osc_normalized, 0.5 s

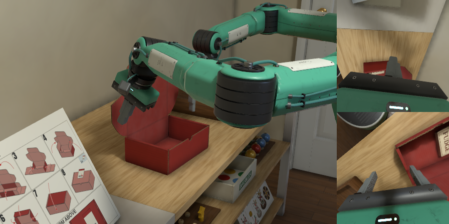R 555 -10 132, 1 1 -100, 42 91 1, 87. L 627 380 202, 43 -6 -90, 89 -12 43, 0. Base. Camera 19 1403 664, 40 -85 -35, -90 -43 2

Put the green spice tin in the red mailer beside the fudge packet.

[-0.004, -0.747, -0.014, 0.005, 0.002, -0.182, -0.85, 0.000, 0.000, 0.000, 0.000, 0.000, 0.000, 1.00, 0.000, 0.000, 0.000]
